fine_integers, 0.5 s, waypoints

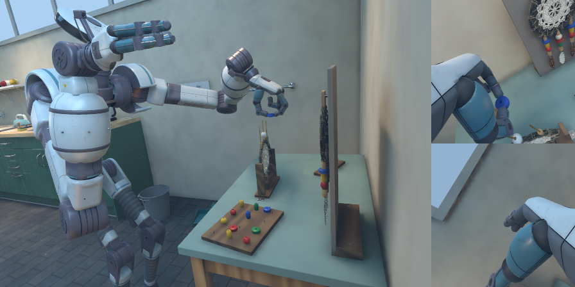R 740 -226 596, 73 68 3, 68 -72 -9, 119, tips 21 -14 152, 30 130 154, 6 130 155. L 737 290 312, 0 1 -100, -98 -18 0, 10, tips 24 -36 133, 26 -78 135, 8 -56 79. Base. Camera 1161 -660 501, -58 77 -25, 81 57 -13
73964,-22602,59585,-17518,-6077,-17453,11900,2129,-1361,15190,2995,12963,15359,574,13029,15450,73746,28951,31220,-24075,20080,10,1026,2442,-3614,13252,2638,-7809,13473,840,-5551,7881,0,0,0

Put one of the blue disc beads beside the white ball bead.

73944,-22579,59583,-17532,-6068,-17457,11900,2124,-1353,15192,2996,12954,15362,572,13022,15453,68147,36452,29735,-24019,20272,50,0,2522,-4085,13073,2656,-7372,13317,840,-5554,7871,-8,-5,0
